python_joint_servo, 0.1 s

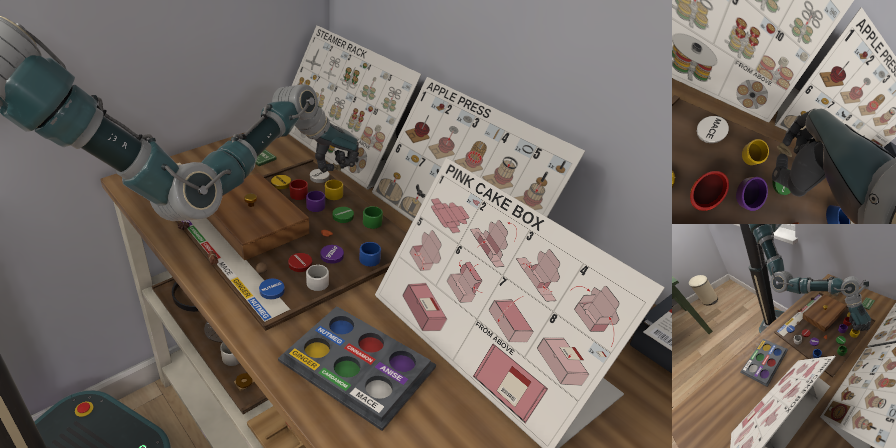R joints 29 27 -9 74 7 -70 35, 641 -372 90, -1 -1 -100, 84 -55 -1, 6, tips 18 31 106, 18 61 108, 7 44 67, -10 41 59, -22 40 54. Torso joints 801. Base. Camera -354 -976 812, 68 42 -60, 53 -85 1
arm.servo_j([0.512, 0.463, -0.151, 1.285, 0.115, -1.229, 0.606])
arm.gripper.move(0.006)
arm.move_thumb(0.018, 0.031, 0.106)
arm.move_index(0.018, 0.061, 0.108)
arm.move_middle(0.007, 0.044, 0.067)
arm.move_ring(-0.010, 0.041, 0.059)
arm.move_little(-0.022, 0.040, 0.054)
torso.move(0.801)
base.move(0.000, 0.000, 0.000)

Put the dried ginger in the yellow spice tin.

arm.servo_j([0.534, 0.441, -0.171, 1.246, 0.130, -1.185, 0.573])
arm.gripper.move(0.003)
arm.move_thumb(0.018, 0.032, 0.105)
arm.move_index(0.019, 0.057, 0.107)
arm.move_little(-0.021, 0.040, 0.054)
